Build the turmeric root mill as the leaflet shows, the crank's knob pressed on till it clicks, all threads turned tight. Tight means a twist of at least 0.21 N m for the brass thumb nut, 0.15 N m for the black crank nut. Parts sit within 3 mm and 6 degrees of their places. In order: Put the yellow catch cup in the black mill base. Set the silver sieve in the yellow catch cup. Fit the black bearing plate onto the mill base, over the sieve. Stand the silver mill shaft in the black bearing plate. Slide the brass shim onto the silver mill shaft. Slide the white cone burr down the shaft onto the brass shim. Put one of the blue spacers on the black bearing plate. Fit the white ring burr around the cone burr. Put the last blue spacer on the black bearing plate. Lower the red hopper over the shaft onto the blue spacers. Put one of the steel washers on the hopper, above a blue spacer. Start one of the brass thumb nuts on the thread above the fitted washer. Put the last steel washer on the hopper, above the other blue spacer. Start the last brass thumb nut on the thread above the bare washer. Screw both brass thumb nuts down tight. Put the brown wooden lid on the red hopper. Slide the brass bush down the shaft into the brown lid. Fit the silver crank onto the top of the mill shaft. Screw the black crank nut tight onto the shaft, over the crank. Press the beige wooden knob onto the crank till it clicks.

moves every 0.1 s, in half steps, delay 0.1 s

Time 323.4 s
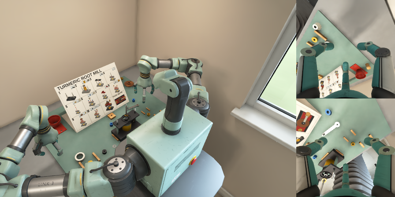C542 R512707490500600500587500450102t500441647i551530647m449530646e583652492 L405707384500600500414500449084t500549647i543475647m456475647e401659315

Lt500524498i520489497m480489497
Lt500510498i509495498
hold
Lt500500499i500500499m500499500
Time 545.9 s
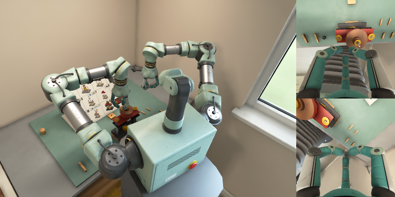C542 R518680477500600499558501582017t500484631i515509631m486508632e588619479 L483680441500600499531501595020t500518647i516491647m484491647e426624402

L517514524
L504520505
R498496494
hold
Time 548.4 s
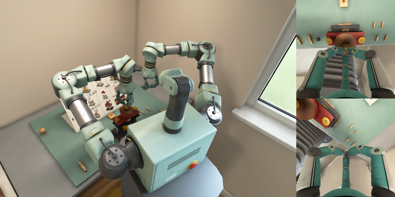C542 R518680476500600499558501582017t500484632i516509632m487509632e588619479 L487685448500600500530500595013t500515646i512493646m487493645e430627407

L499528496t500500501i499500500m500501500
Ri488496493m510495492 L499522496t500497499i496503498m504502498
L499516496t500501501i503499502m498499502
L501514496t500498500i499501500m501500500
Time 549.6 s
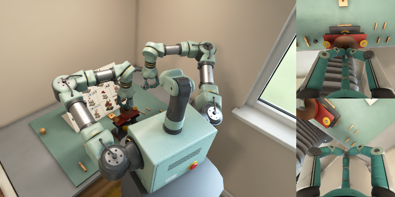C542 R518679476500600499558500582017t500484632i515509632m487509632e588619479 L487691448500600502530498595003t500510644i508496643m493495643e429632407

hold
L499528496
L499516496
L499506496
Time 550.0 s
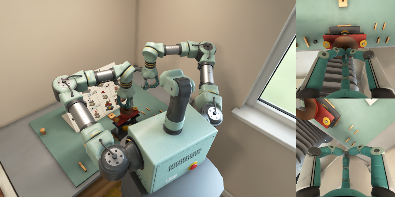C542 R518680476500600499558500582017t500484632i515509632m487509632e587619479 L487691448500600502530498595003t500510644i508495642m493495642e429632407

L499496496
hold
L501496496
hold
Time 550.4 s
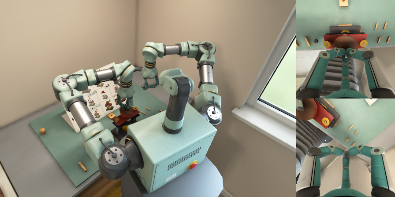C542 R517680476500600499558501582017t500484632i515509632m487509632e588619479 L487691448500600500530500595003t500510645i507495644m493495643e430631407

hold
Lt500493496
hold
hold
Ri488496492m510494492 Lt500497498i496503498m504503498
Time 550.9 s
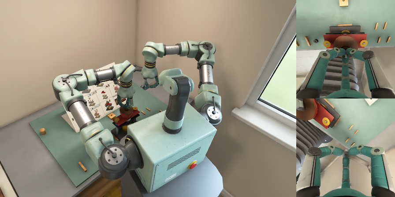C542 R517680476500600499558501582017t500484632i515509632m487509632e588619479 L487691448500600500530500595003t500510645i507496644m493495643e430631407

Lt500500501i499500500m501500500
Lt500501500i501499500m499499500
Lt500503500i502498500m498499500
Lt500504500i503498500m497498500
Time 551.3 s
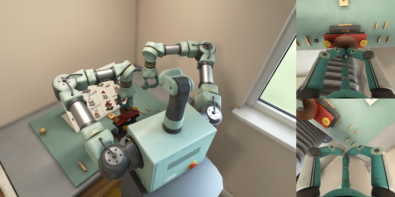C542 R518680476500600499558501582017t500484632i515509631m487508632e588619479 L488691447500600500530500595005t500511646i508495644m492494644e430631407

Lt500509501i508495501m492496501
Lt500513501i514493502m487493502
Li516492502m486493502
Lt500507500i510495501
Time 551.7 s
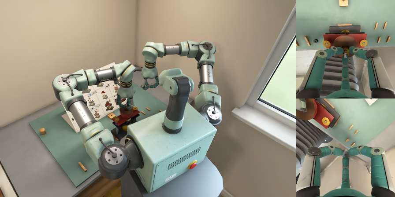C542 R518680476500600499558501582017t500484632i515509631m487508632e588619479 L488691448500600500530500595022t500521646i515491645m485490645e430631407

Li504498501m496498501
hold
hold
L499488496
L499472496
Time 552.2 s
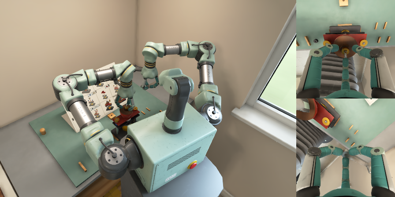C542 R518680476500600499558501582017t500484632i515509631m487508632e588619479 L488691448500600500530500595040t500528646i525486647m476486647e430631407

L492452488
L482438474500496500500
R496494493 L472454458500478500500
R488486487 L465490448500446500500e458514468
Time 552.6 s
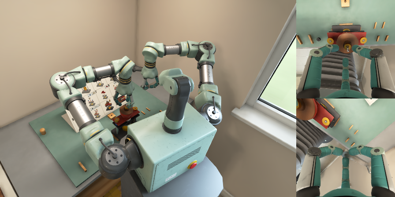C542 R518680476500600499558501582017t500484632i515509631m487508632e588619479 L486683445500600500529500596040t500528646i525486647m476486647e429627405

R473482472 L457540435500418500500e443554466
R457484458 L447580421500404500500e430584457
R438492441 L438602411500402500500e424600444
R421500425 L434612404500402500500
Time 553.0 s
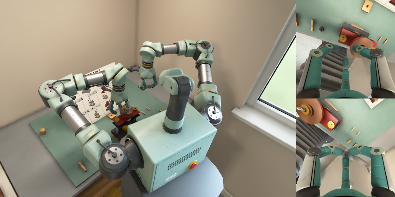C542 R513678472500600499558501582017t500484632i515509631m486508632e584618478 L478690434500600501482499598040t500528646i525486647m476486647e420632399

R411506413502500499500 L436610406500400500500
R408510409 L442604410498400501500
R416512416 L451594422498400499500
R428510429 L459582435500404500500
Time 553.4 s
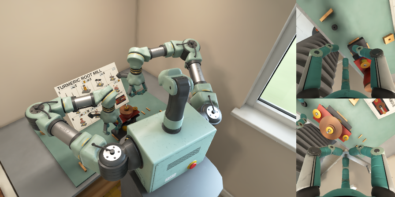C542 R497679457501600500558500582017t500484632i515509631m486508632e567617478 L467710418500600500430500571040t500528646i525486647m476486647e408651386

R448510446 L466576445500424500500
R464510462 L469576450500454500500
R481508478 L477572461
R493504490 L484560473
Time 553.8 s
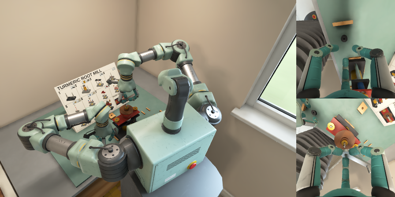C542 R488681448501600500558500582017t500484632i515509631m486508632e553618475 L461724408500600500407500536040t500528646i525486647m476486647e402665373

R501500498501500502500 L494540487
R504498499
L502504499
hold
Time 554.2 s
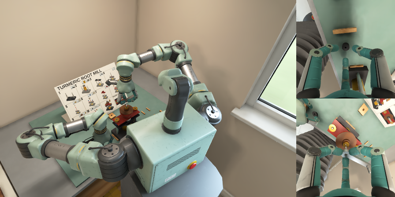C542 R487682447500600500558500582017t500484632i515509631m486508632e552618475 L459731406500600500407500536040t500528646i525486647m476486647e401670367

hold
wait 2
R504498501 L504496499
R506498500 L506496500
hold
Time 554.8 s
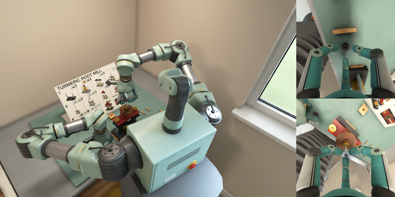C542 R487682447500600500558500582017t500484632i515509631m486508632e552618475 L459731406500600500407500536040t500528646i525486647m476486647e401670367

hold
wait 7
R504508499500502500500
R504518501500506500500
R504526501
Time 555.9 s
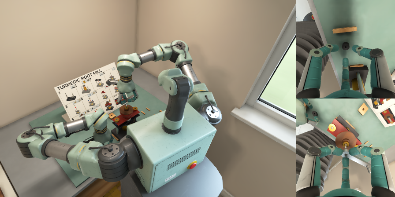C542 R488682447500600500558500582017t500484632i515509631m486508632e552619475 L459731406500600500407500536040t500528646i525486647m476486647e401670367

R502524501500506500500
R502520499
R501516498t500504498i488495492m510496492
R503510497
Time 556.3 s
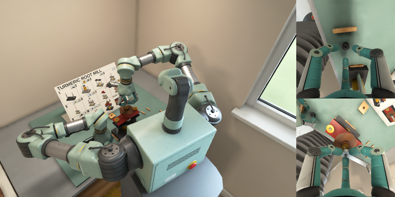C542 R488687448500600500561500580017t500484632i515509631m486508632e552622476 L459731406500600500407500536040t500528646i525486647m476486647e401670367

hold
hold
hold
R502502499 L502510499
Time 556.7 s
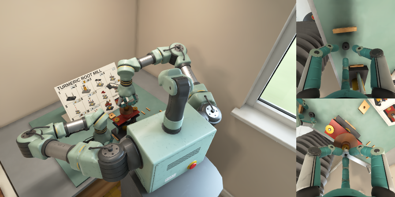C542 R488689447500600500561500579017t500484632i515509631m486508631e551623476 L459731406500600500407500536040t500528646i525486647m476486647e401670367

R502508499 L502524499499500502500
R502512499 L502538499
R504514499 L502540499
R504512499 L501534498
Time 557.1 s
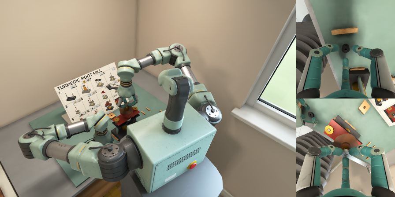C542 R488690448500600500561500579017t500484632i515509631m486508631e551624477 L459736406500600499407500536040t500528646i525486647m476486647e402672368

R503510497 L501522498
L501510498
R502502499
hold
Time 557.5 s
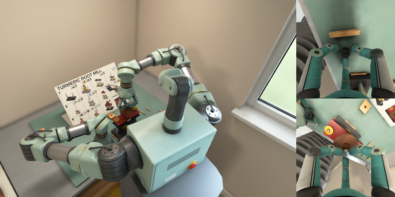C542 R488692447500600500561500579017t500484631i515509631m486508631e551625477 L459740406499600500407500536040t500528646i525486647m476486647e402675367

hold
hold
R504494499
R504488499
R504482499
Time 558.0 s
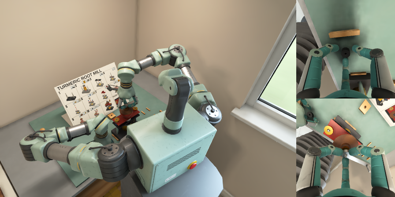C542 R488692447500600500561500579017t500484631i515509631m486508631e551625477 L459740406499600500407500536040t500528646i525486647m476486647e402675367

R502480499
hold
hold
hold
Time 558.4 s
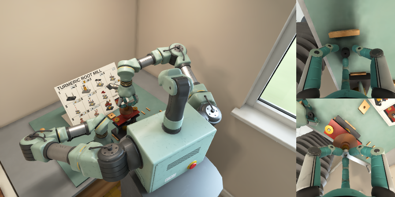C542 R488690448500600500561500579017t500484631i515509631m486508631e551623476 L459740406499600500407500536040t500528646i525486647m476486647e402675367

hold
R501502498499502498500
R501508496
R501514496
R501514498
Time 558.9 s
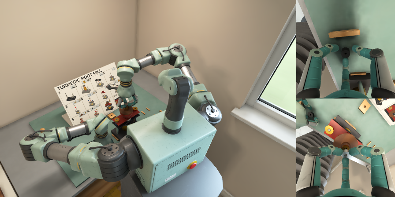C542 R488691447501600500561500579017t500484631i515509631m486508631e551624476 L459740406499600500407500536040t500528646i525486647m476486647e402675367

hold
hold
hold
R501494498
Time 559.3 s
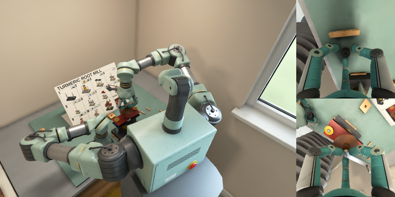C542 R488692447501600500561500579017t500484631i515509631m486508631e550625477 L459740406499600500407500536040t500528646i525486647m476486647e402675367

R501486498
R501480498
R504478499t500503499i489494492m511497493
hold
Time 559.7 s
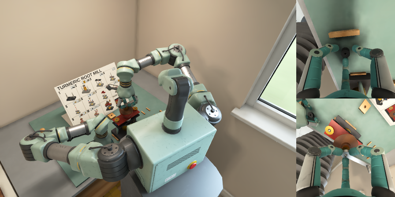C542 R487690447501600500561500579017t500484631i515509631m486508631e550624476 L459740406499600500407500536040t500528646i525486647m476486647e402675367

hold
R502496499
hold
hold
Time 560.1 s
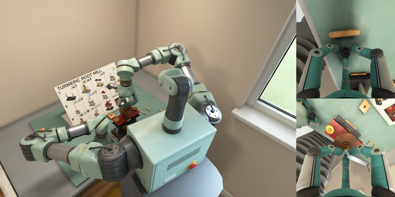C542 R487689447501600500562500579017t500484631i515508631m487508631e551623476 L459740406499600500407500536040t500528646i525486647m476486647e402675367

hold
R503502497502504501500
R505506496502506501500
R506512498
R506514498
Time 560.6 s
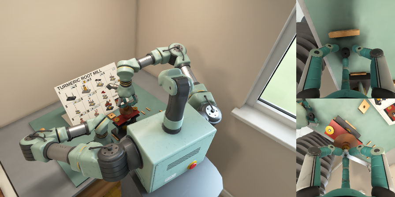C542 R487690447500600500563499578017t500484631i515508631m487508631e551623476 L459740406499600500407500536040t500528646i525486647m476486647e402675367

R504514499
R504512499
hold
R504506499i489495494
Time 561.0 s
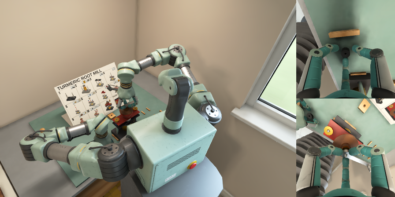C542 R488692447500600500564500577017t500484631i515508631m487508631e551625477 L459740406499600500407500536040t500528646i525486647m476486647e402675367

hold
hold
R502504499500510494500
R504504499499520490500
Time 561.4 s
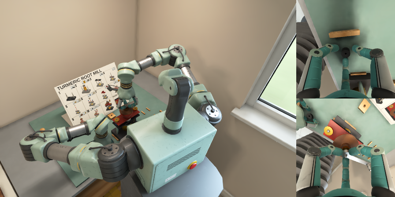C542 R488692447500600501564500577017t500484631i515508631m487508631e551625477 L459740406499600500407500536040t500528646i525486647m476486647e402675367

R502504499498532486500
R501502498498536484500i488495493m510496494
R501498498498538486500
R501496498499536488500
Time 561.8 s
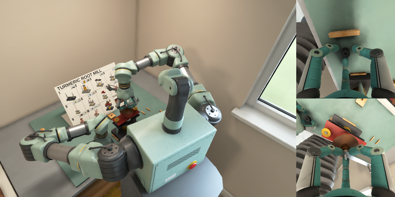C542 R488693447507600499575495566017t500483631i515508631m487508631e547625476 L459740406499600500407500536040t500528646i525486647m476486647e402675367

R501496498500534492500
R504498499499530496500
R504498499499524498500
R504498499500518500500
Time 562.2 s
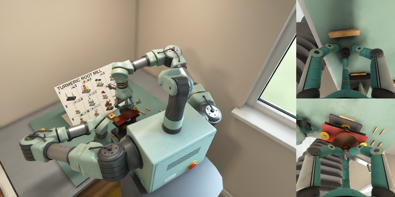C542 R488693447513599496587491549017t500483632i515508631m487508631e545626475 L459740406499600500407500536040t500528646i525486647m476486647e402675367

R504498499500512500500
hold
hold
hold
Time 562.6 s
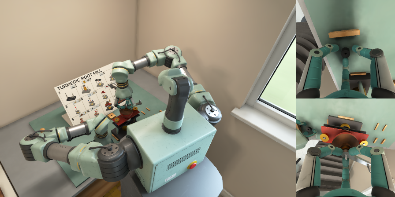C542 R488693447512599495591491541017t500483632i515508631m487508631e546627475 L459740406499600500407500536040t500528646i525486647m476486647e402675367

R501498498500488500500
R502498499500474500500
R502498499500462500500
R504498499500458500500
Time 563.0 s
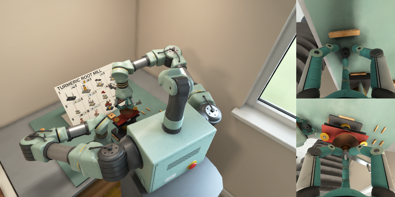C542 R488693447513599496587491549017t500483632i515508631m487508631e545626475 L459740406499600500407500536040t500528646i525486647m476486647e402675367

R504498499500456500500
R504500499500454500500
R502500499500456500500
R502500499500462500500e493502498
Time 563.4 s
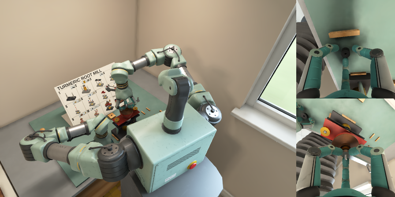C542 R488693447513599499570491571017t500483632i515508631m487508631e545624474 L459740406499600500407500536040t500528646i525486647m476486647e402675367

R502500499500476500500
R504500499
hold
hold
